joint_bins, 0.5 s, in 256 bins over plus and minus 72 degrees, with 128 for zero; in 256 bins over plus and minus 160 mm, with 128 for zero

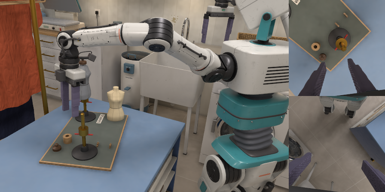R joints 138 7 -99 77 137 -98 70, 372 14 397, 0 0 -100, 0 100 0, 128. L joints 31 125 -65 68 125 -78 64, 121 768 209, -5 6 -100, -89 -45 2, 55. Torso joints 403. Base. Camera -725 795 662, 85 -32 -42, -32 -94 6

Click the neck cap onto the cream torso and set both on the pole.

128 128 128 128 128 128 128 255 106 100 143 109 111 141 157 110 128 128 128 128
